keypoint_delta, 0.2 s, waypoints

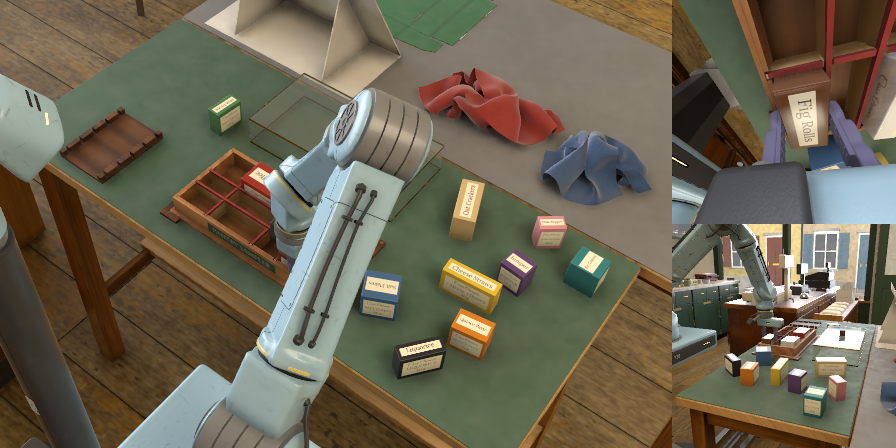R -34 1159 885, 0 100 -1, 61 1 79, 41. Base. Camera 1219, 2 76 64, 100 -3 0

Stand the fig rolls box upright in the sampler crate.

R500500500506500508495500492 B500500500
